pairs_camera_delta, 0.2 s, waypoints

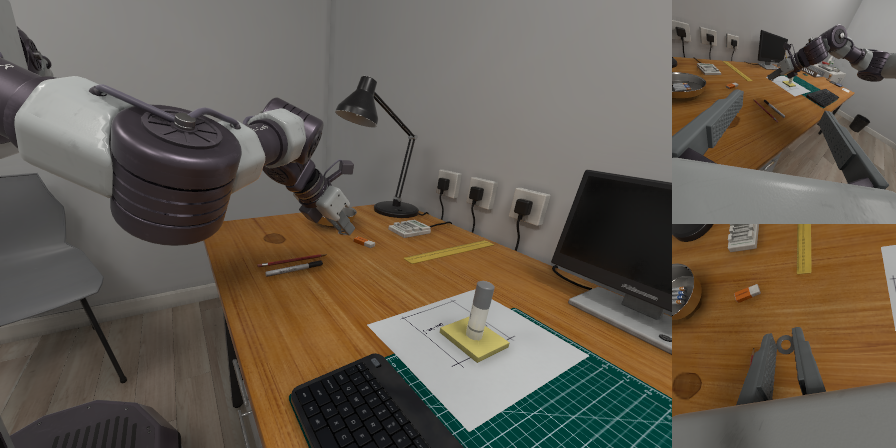R 24 13 690, 48 56 67, 65 29 -70, 22. L -374 -141 755, 92 23 -31, -37 25 -90, 104. Camera 348, 4 -94 -34

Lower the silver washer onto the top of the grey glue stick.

R: position x=+34 y=+3 z=-42 rotation rx=-0.3 ry=+4.2 rz=+1.6 grip=-10 | L: position x=+0 y=+0 z=+0 rotation rx=+0.1 ry=+0.0 rz=+0.0
